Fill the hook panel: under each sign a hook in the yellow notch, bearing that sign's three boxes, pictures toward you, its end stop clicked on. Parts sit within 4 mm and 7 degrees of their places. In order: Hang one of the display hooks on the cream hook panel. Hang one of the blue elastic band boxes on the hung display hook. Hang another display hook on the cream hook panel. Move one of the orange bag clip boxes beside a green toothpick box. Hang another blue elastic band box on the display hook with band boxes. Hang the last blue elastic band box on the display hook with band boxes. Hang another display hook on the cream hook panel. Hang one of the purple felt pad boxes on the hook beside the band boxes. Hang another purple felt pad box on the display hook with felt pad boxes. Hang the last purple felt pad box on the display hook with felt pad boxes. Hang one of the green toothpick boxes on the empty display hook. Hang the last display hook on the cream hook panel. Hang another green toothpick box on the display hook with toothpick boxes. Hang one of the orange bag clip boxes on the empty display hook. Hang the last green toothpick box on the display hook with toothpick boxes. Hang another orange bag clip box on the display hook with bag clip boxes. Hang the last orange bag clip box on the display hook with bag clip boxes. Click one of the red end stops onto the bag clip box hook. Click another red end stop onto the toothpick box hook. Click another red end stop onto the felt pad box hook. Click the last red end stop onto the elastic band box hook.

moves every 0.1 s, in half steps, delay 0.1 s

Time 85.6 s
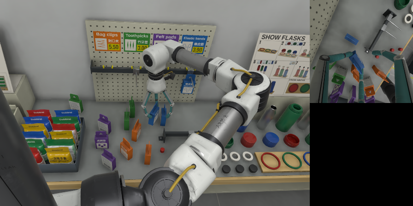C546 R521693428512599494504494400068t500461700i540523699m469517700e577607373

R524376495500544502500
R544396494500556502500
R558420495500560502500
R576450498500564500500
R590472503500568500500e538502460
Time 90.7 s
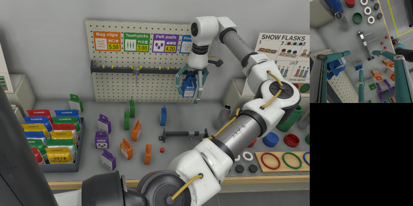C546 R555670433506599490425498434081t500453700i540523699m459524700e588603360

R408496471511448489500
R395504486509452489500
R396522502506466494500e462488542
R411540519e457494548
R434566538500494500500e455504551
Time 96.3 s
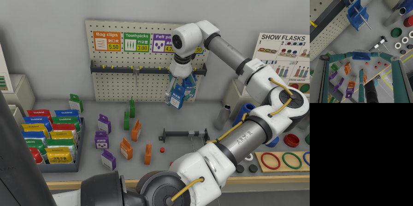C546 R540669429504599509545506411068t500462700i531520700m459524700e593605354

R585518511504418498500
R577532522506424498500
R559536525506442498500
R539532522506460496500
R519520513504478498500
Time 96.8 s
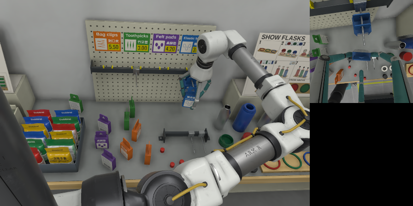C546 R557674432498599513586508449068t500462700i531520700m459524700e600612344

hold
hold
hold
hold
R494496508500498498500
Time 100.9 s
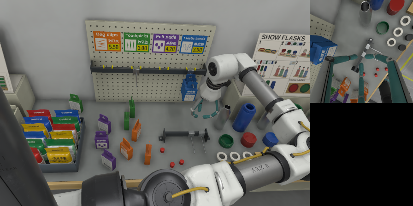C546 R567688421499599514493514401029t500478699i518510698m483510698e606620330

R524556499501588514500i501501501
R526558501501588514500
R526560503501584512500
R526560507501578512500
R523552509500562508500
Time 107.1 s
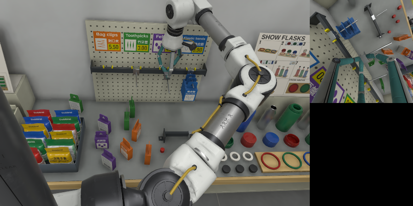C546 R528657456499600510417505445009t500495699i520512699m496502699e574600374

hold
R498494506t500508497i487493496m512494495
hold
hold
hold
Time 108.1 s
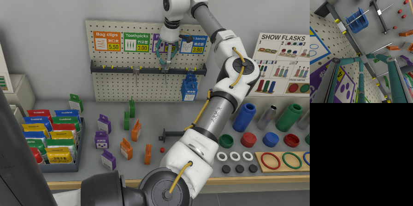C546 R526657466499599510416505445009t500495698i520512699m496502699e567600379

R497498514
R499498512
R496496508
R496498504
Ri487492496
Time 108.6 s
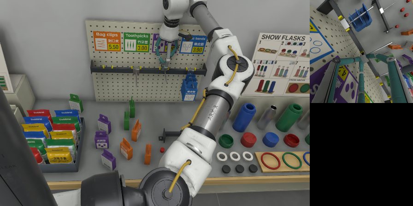C546 R526657469499600510416505445009t500495698i521512699m496502699e563600381

R498502500
R500508500m513493494
R500514498t500510496i484491495m514492493
R500518498t500511496i482490494m516491492
R498522498t500512496i481489494m517490492
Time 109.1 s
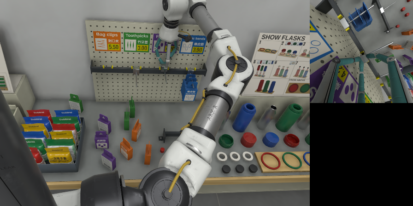C546 R526659469499600510416505445009t500495698i521512699m496502699e563600382

R498522496
R498518496
R498514496
Rt500507497i487492496m511493495
R498504498
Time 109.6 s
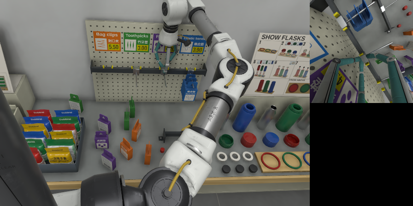C546 R526663469499599510416505446009t500495698i520512699m496502699e564602381

hold
hold
Rt500495500i506503500m497502499
Ri509505502
Rt500494501i509505502m496503500
Rt500493501i509505502m494503501
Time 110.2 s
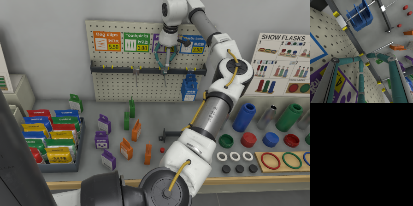C546 R526664469499599510416505446016t500491698i524514699m494503698e564603381

Rt500493501i509505501m494503501
Rt500494501i509506502m494503501
Rt500494500i508506501m494504500
Rt500494500i508506501m494504500
Rt500494500i508506501m494504500
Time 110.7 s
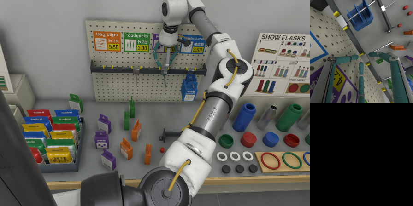C546 R526663469499599510416505446034t500481700i530517701m485508699e564603381

Rt500493501i509505501m493504501
Rt500493501i509505501m493504501
Rt500493501i509504501m493504501
Rt500494500i510504501m494504500
Rt500495500i510504501m494503500
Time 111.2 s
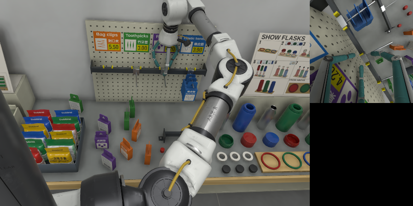C546 R526663469499599510416505445054t500470701i536521700m475515700e564603381

R500490494t500496500i508503501m496502500
R500470494t500496500i507503501m495503500
R499454486t500496500i505503500m495503500
R498446472t500496500i502502499
R499454446500496498500t500496499i502502498m496502499e531480474
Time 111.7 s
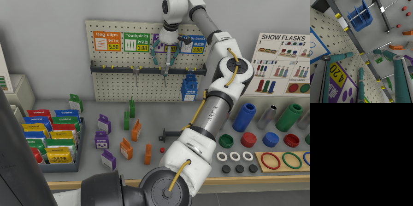C546 R526660469499599510416505446072t500462701i545525701m467519700e564601381

R499466418498488498500t500496499i502502498m496502499
R494480396498472498500t500496499i502502499m495503499
R483498381496450496500t500495500
R473512379494432496500m498501500
R463520382492420496500t500498500
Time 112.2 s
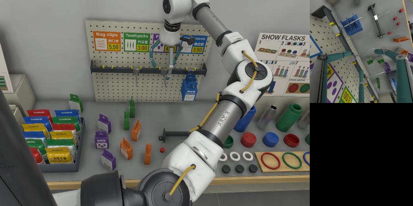C546 R525654453499600510425506434084t500455700i548528699m460523699e575599373

R456522392492414496500
R445524407492412496500
R432524426492412498500e498508504
R421524444492412498500e481502519
R412522461494412500500e468498530
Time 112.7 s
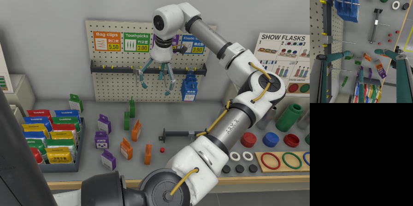C546 R516659431498600504477504403086t500453700i548528699m459523699e581603368

R408520475494412500500
R407520485494412502500
R405520491494412504500
R407524493496412504500
R408528495496412506500
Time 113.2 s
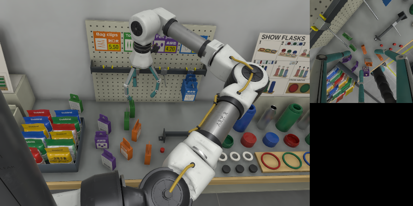C546 R497664425497600498540499409086t500453700i548528699m459523699e571602377

R410536497496412506500
R410546501496412508500
R412562505496412508500e436528540
R416574511499412510500
R425588514499416510500
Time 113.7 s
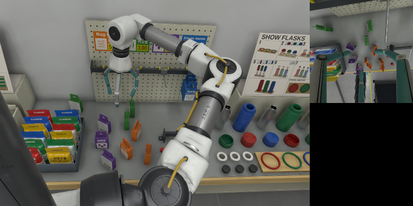C546 R478673425496600492588500452086t500453700i548528699m459523699e557607386

R433598520499422510500
R447592519498436508500
R463574516500454506500
R478546509500474506500
R490522503502488504500
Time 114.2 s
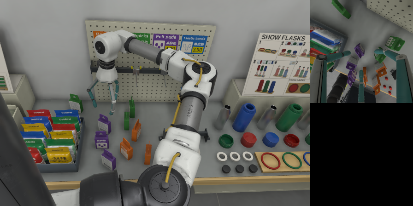C546 R464692429495599488600505503086t500453700i548528699m459523699e544616393

hold
hold
hold
R498524496500504500500
R498550496500506500500
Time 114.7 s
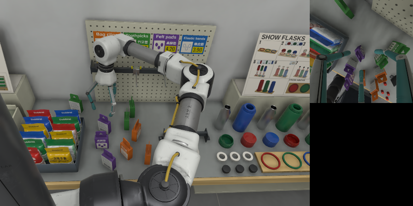C546 R463695430494599488599507508086t500453700i548528699m459523699e544618393

R498580496498508500500
R498590498
R498582498
R498564498
R500536496
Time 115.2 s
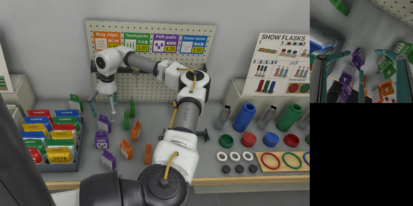C546 R463710430493599487600507504086t500453700i548528699m459523699e543626393

hold
hold
R500498498
hold
hold
hold
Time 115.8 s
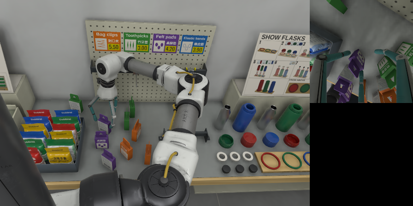C546 R463715430493599487600507504086t500453700i548528699m459523699e543628393

Rt500507500m505497500
hold
Rt500506500m505497500
Rt500503500m505497500
Rm505497500
Rm505497500
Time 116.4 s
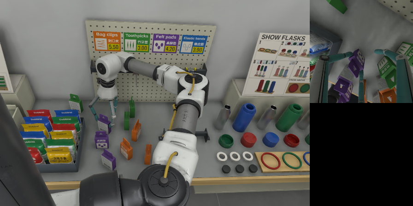C546 R463715430493599487600507504076t500461700i548528699m466519699e543628393

Rt500502500m505497500
Rt500503499
Rt500504499m505496500
Rt500505499
Rm505494499
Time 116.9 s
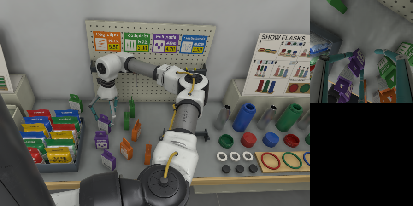C546 R463715430493599487600507504074t500462699i548528699m469519700e543628393

Rt500505500m505493499
hold
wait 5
R500472498
R498440498
R498398498e504450502
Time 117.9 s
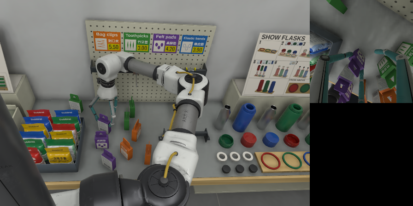C546 R463714430494599487600507504073t500462700i548528699m469519700e543628393

R498374496500502498500
R502362492502510498500
R507364482502524496500
R522376463502548494500
R535390444501568490500
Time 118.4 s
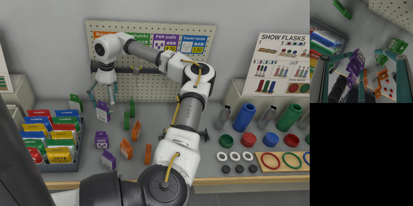C546 R464690429494599489600506499073t500462700i548528699m469519700e545616392

R550412435503582490500
R559428437503588490500e574456460
R567448448504592492500
R576462462504594494500
R581478477504594494500
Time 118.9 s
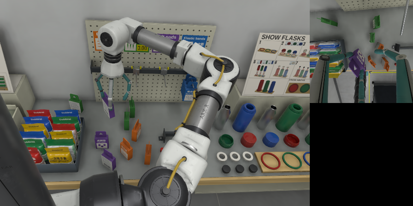C546 R474672418495600495584502445073t500462700i548528699m469519700e559605385

R584486489504592496500
R584492495504592496500
R584496499504592498500
R584498501506592498500e563502448
R584498501506592500500e565506444
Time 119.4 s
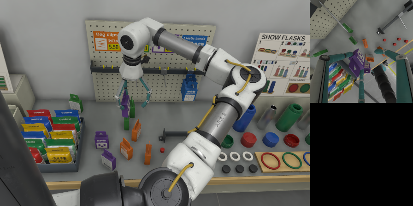C546 R492669416496600501530503405073t500462700i548528699m469519700e573604375

R586498505506592502500e561506443
R589502509506592504500
R591508521506592504500
R590514533508592504500
R587522547508588506500
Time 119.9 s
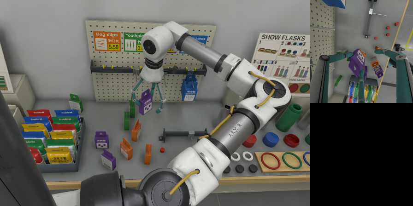C546 R511670419498600508464507407073t500462700i548528699m469519700e586606363

R579530560508580506500
R561530557506562506500
R541524546504542504500
R522512527504522502500
R507504512502510500500
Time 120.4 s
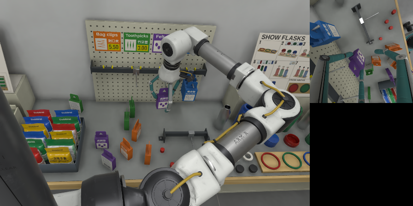C546 R527676430499599513421507439073t500462700i548528699m469519700e591610358

R500498502
hold
hold
hold
hold
R496496496
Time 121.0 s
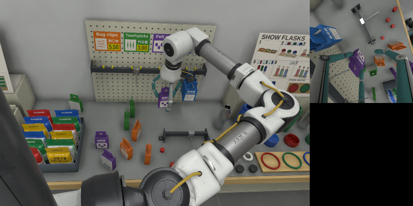C546 R528676432500599514418508443073t500462700i548528699m469519700e591610359

hold
hold
hold
R498496508500504500500
R497496518498506502500
R496496530e483490519
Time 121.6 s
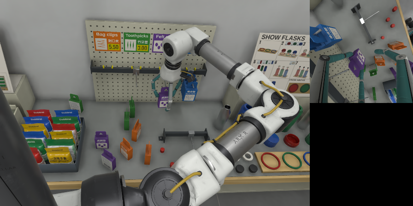C546 R528676433500599514418508444073t500462700i548528699m469519700e590610359

R496496538
R495496552
R494496564
R492496577
R492496579
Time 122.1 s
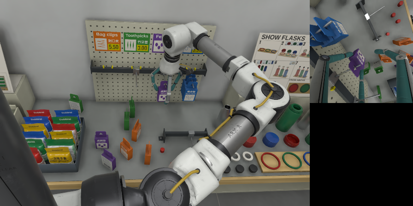C546 R527676443499599512417506445073t500462700i548528699m469519700e585608365

R494494568
R495496550
R496500528
R497502510
R500502500
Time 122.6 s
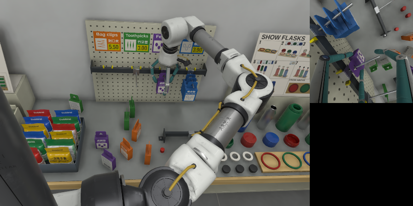C546 R526676456499599512417506445073t500462700i548528699m469519700e577608372

hold
hold
hold
Rt500493500m494503500
Rt500492501m493504501
Rt500492501
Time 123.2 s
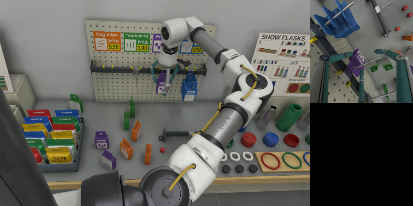C546 R527677456499599513417507445075t500461700i548528699m468519700e577608372

Rt500495500m495503500
Rt500498499m497502499
Rt500500499m498501499
hold
Rt500501500
hold
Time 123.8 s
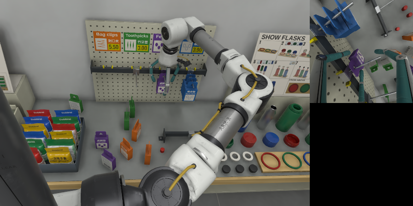C546 R527677456499599513417507445086t500453700i548528699m460524700e578608372

hold
R499490474i496497500
R501484448
R503476418i496497500
R502474400500498500500i495498500
R494480386498478496500t500503499m504497499
R483488381498456492500t500508499i491495499m510494498e543502450
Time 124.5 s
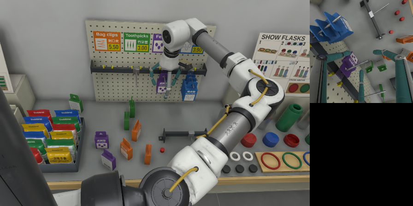C546 R527674445499599514417507445082t500453700i543524699m460524700e584608366

R469500384497434488500t500499500i499499500m499500500
R458510392497422488500t500497501
R451518409497416486500
R446522421497416486500t500499500
R442524433497416486500
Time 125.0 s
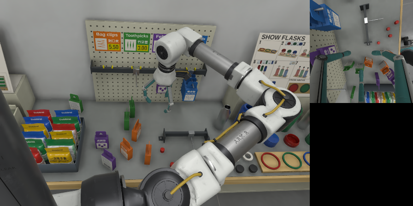C546 R521674422501599513450512414078t500454700i540523699m460523700e591609358

R439524441497414488500e485498517
R437524447497414488500e483498521
R437524449497414488500e477496525
R437526451497416486500e472498532
R437524451497416486500e472494532
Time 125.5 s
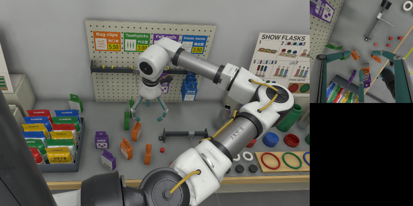C546 R509680410503599513511512401079t500454700i540523699m460523700e587608363

R437524451495414486500
R437524449495414488500
R435526450495414488500
R433528448495416488500
R429528446495416486500
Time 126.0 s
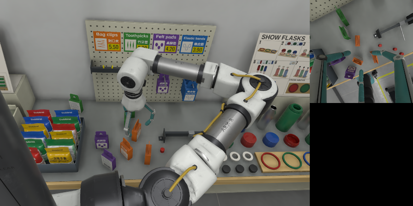C546 R496686400505599512568506427079t500454700i540523699m460523700e578607371

R425530442495416486500e437494550
R421532440495420488500
R423532440495426490500
R435526448496444492500
R452518461496462494500
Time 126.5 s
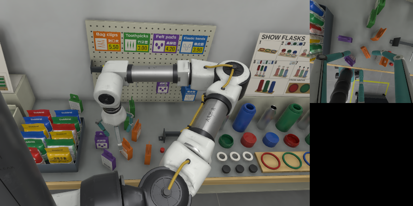C546 R481693388507599513598496479079t500454700i540523699m460523700e562606383

R471510476498480498500
hold
hold
hold
hold
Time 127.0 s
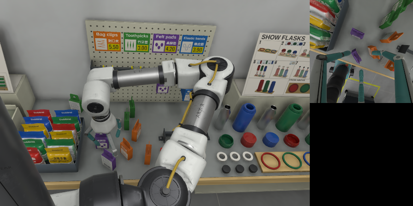C546 R474696383507599512600493496079t500454700i540523699m460523700e555607387

hold
hold
R500498498
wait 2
R500522496500504498500
R500548496500506498500
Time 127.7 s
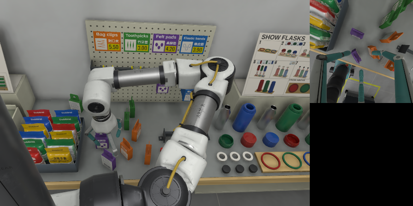C546 R474696383507599512600494496079t500454700i540523699m460523700e555607387

R500574496500506498500
R500584498500504498500
R500576496e492538506
R498558498500502500500e498524504
R498532498e502516500
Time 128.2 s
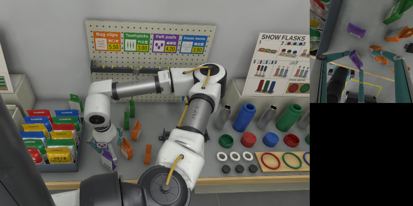C546 R475711383509599511599492493079t500454700i540523699m460523700e553615389

Re504510498
R500502496
hold
hold
hold
Rt500507500i501501500m507497500
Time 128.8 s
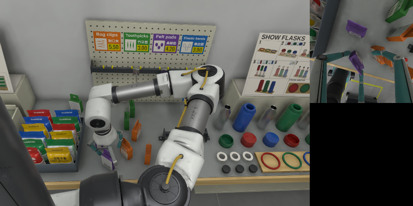C546 R475714383508599511599492492079t500454700i540523699m460523700e552617390

hold
Rt500506500m506496500
Rt500503500m506496500
R498498498m506496500
Rt500502500m506496499
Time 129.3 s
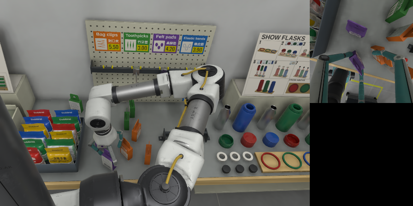C546 R475714383508599511599492492069t500461700i540524699m468519700e552617390

Rt500504500m507495499
Rt500505499m506494498
Rt500507499m505493499
Rt500508499m504491499
hold
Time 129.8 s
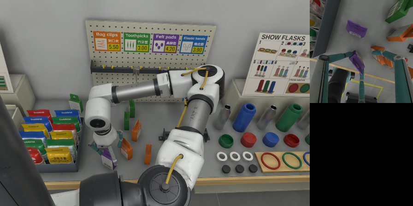C546 R475714383508599511599493492067t500461700i540524699m471519700e552617390

hold
R498470498
R498440498
R498402498
R498380496
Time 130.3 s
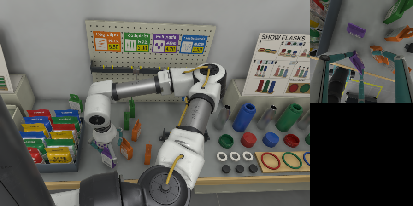C546 R475708383508599511599493492067t500462700i540524699m469518700e553615389

R502366500500510502500e527430476
R506364506500522502500
R519370517498544506500
R532384530498566508500
R546406543496580508500
